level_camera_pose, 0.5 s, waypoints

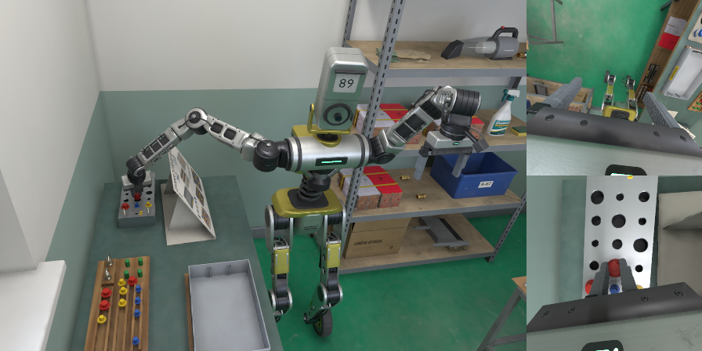R -462 1018 1338, -20 90 39, 89 0 46, 19. L 517 564 903, 0 100 0, -98 0 -21, 110. Base. Camera 1109, 4 56 83, 100 -7 0
R384754585480590539589500546019 L629641476500600500402500479110 B500500500

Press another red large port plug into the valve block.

R384756585480590539589500546000 B501500500
